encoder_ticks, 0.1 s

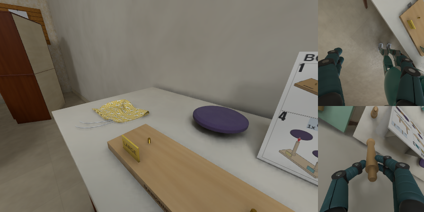R joints 64 114 -49 56 110 -97 -114, 322 -725 345, 13 -2 -99, 15 99 0, 18, tips 0 -18 145, 12 17 146, -12 17 147. L joints 9 132 18 111 -47 85 -59, 351 344 353, 0 0 -100, 1 -100 0, 126, tips 0 75 145, 12 -74 147, -12 -74 147. Torso joints 463. Base. Head 0 23. Camera 199 0 266, 92 0 -39, 0 -100 0
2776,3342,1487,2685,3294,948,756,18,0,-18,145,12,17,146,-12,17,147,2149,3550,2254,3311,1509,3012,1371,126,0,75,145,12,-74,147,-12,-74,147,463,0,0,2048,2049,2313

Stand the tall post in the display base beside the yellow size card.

2843,3302,1592,2699,3188,836,799,3,0,5,135,12,-1,139,-12,-2,139,2150,3548,2254,3311,1509,3012,1371,126,0,75,145,12,-74,147,-12,-74,147,463,0,0,2048,2050,2313
